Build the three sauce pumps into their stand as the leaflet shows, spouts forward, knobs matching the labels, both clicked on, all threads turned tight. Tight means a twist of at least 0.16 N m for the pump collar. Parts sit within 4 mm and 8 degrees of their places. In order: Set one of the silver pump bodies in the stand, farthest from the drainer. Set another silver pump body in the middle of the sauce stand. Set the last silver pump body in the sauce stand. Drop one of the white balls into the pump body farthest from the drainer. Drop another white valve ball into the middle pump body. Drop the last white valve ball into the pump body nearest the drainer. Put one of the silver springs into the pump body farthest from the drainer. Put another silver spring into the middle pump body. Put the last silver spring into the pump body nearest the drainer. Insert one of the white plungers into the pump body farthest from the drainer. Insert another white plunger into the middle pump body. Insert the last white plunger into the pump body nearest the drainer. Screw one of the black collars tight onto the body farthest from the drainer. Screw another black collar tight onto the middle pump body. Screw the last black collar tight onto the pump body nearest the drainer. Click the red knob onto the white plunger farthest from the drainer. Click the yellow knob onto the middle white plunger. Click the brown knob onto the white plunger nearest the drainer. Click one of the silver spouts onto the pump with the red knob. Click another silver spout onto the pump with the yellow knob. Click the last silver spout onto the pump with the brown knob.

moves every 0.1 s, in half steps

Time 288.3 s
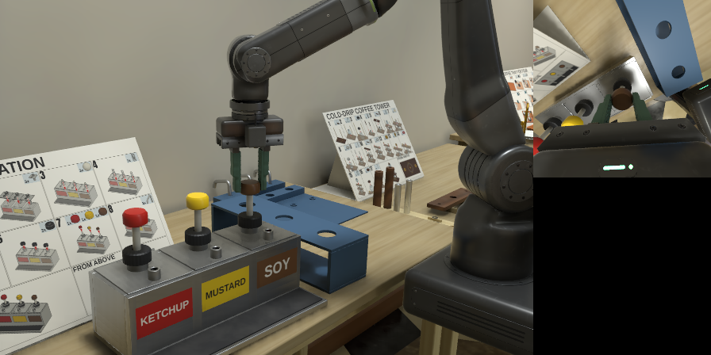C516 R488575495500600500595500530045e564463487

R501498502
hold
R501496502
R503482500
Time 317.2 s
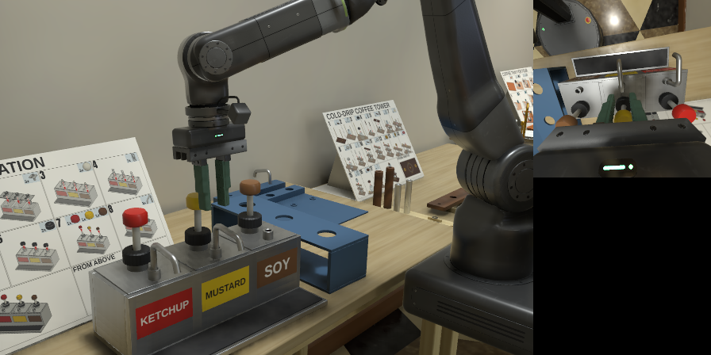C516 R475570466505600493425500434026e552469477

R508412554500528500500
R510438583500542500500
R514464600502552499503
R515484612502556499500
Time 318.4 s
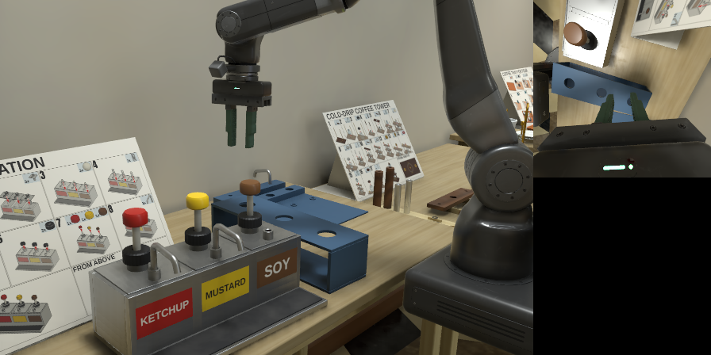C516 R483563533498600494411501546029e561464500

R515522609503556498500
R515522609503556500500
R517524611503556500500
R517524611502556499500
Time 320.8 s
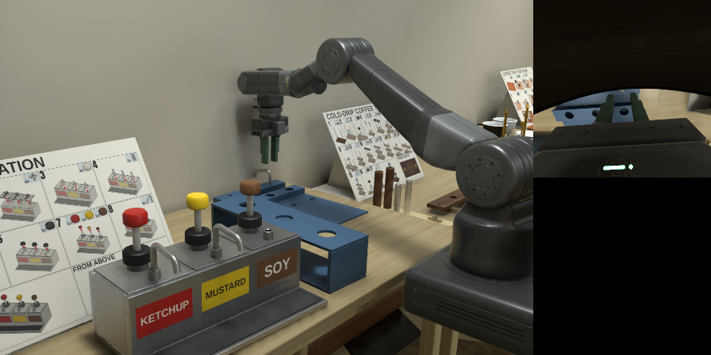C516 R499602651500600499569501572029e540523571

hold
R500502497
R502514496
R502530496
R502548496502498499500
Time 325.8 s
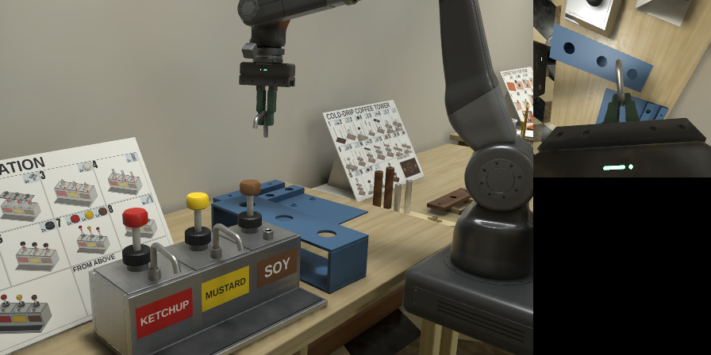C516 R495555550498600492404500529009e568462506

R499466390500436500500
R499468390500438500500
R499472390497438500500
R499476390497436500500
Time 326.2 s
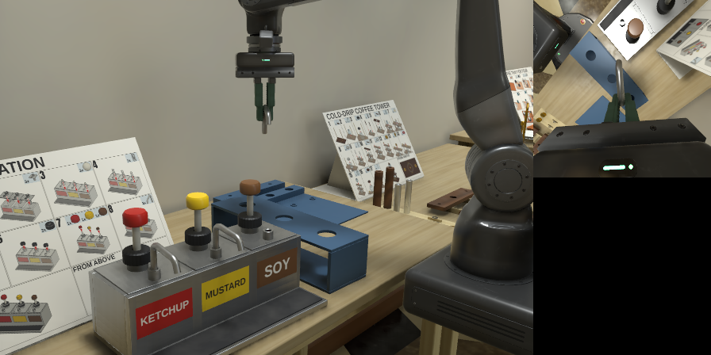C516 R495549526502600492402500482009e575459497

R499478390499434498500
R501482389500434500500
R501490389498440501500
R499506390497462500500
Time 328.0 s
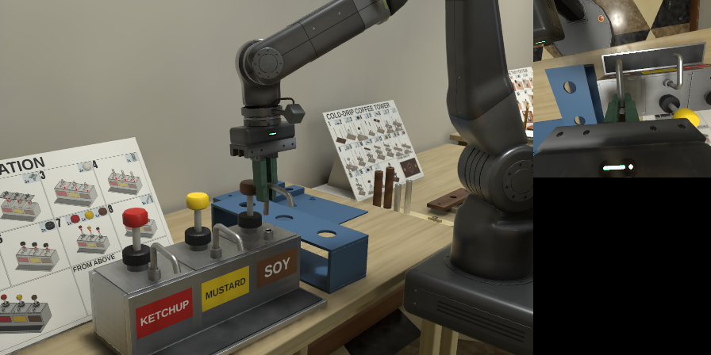C516 R496576484506600494425500434009e566462485

hold
hold
hold
R503502500
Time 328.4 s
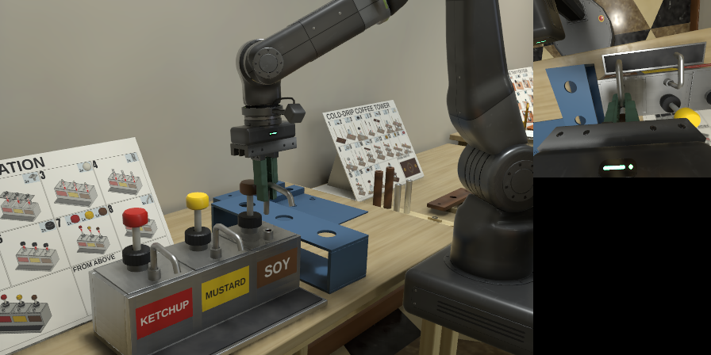C516 R496576485506600494425500434009e567462485

R506508501
R504518502
R503526500
R501530502
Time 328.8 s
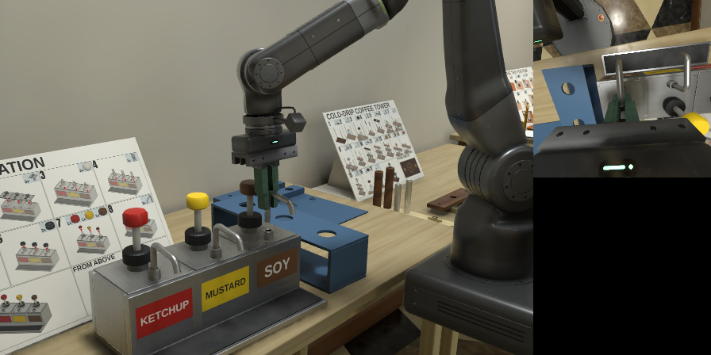C516 R496581485506600494425500434009e565462485

R501530502
R503526500
R503524500
R500524500
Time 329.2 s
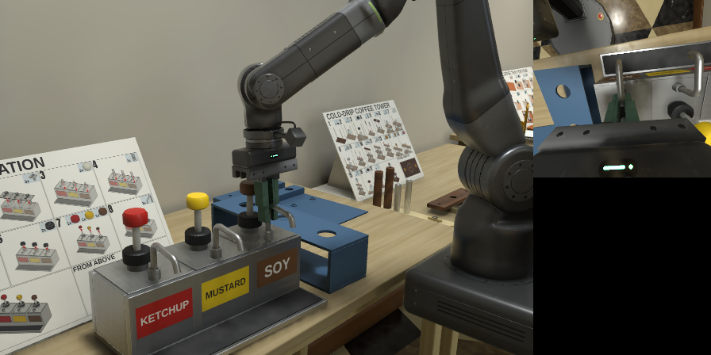C516 R497586485506600494425500434009e561464484

R500522500
R500520500
R500522500
R500524500
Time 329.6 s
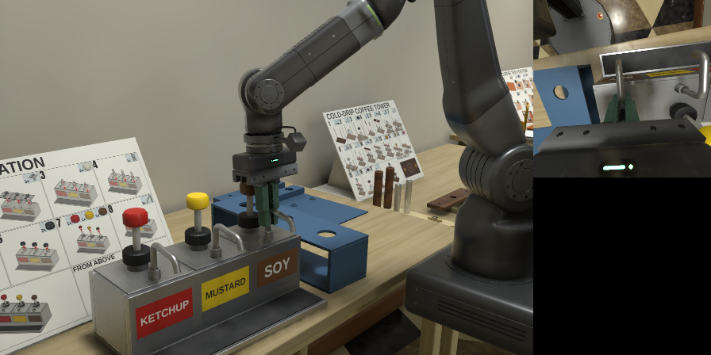C516 R497588485506600493425500434009e559464484

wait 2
R500514500
R500504500500500500517
R500502500
hold
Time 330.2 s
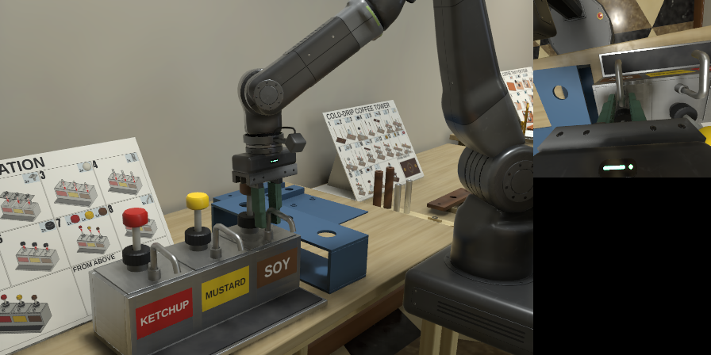C516 R496588485506600493425500434026e559465484

hold
R501496502
R503484500
R503466500
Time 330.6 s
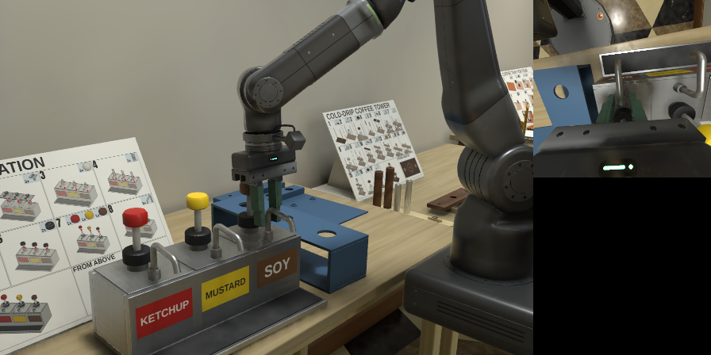C516 R496587485506600493425500434026e560464484

R506440495501500502500
R513420490
R524412482504500502500
R531414474506500505500
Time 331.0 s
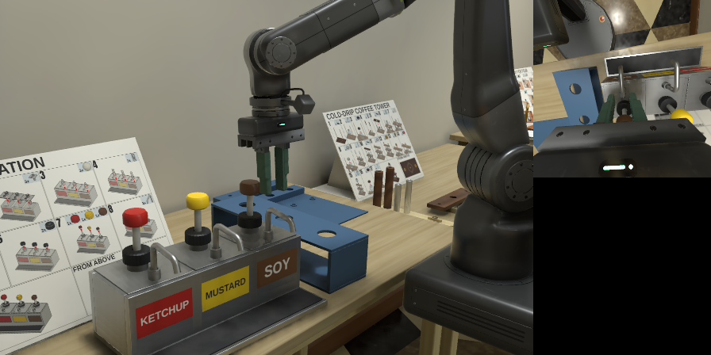C516 R500569482504600496425500434026e572460485

R539422462508500507500
R545436460506500505538
R540458467505500504500
R526476478
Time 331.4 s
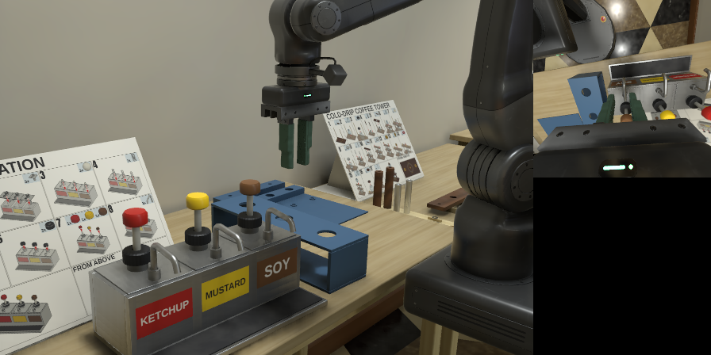C516 R508557474500600501425501434026e588457487

R513490487
hold
R501500502
hold
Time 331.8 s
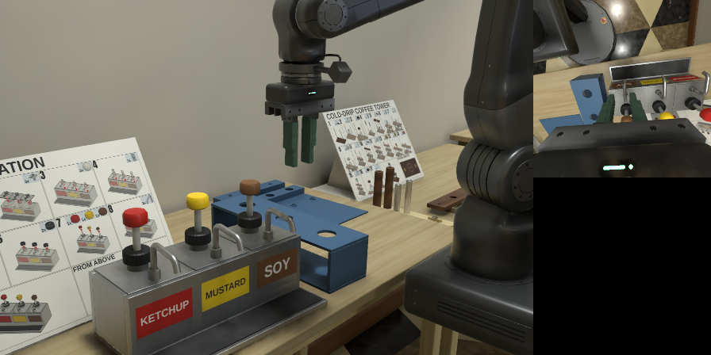C516 R509557473500600501425501434026e590457487

hold
hold
hold
hold
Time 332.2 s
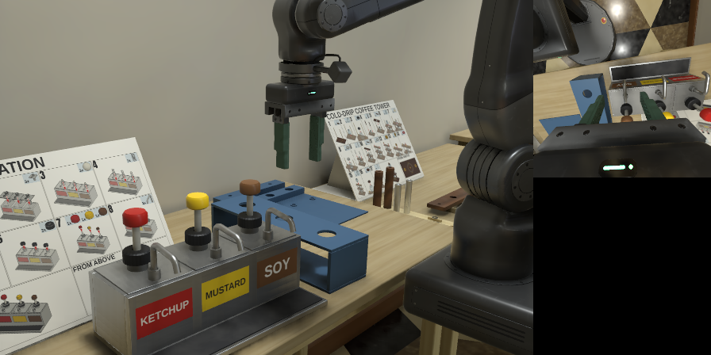C516 R509557473500600500425501434064e590457487

hold
hold
hold
hold
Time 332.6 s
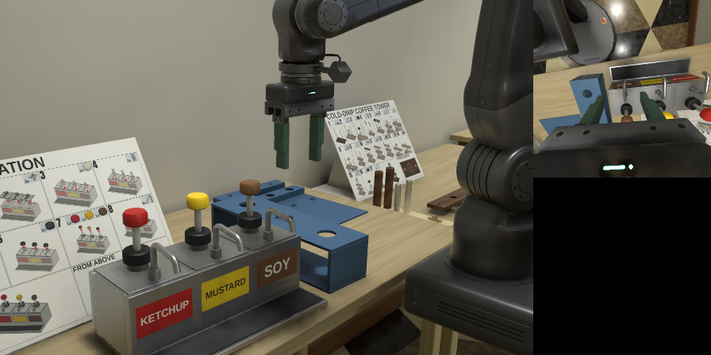C516 R509557473500600500425501434064e590457487

hold
hold
hold
hold
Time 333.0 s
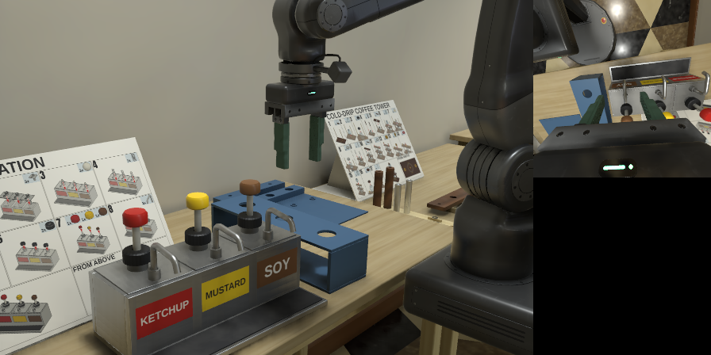C516 R509557473500600500425501434064e590457487

done
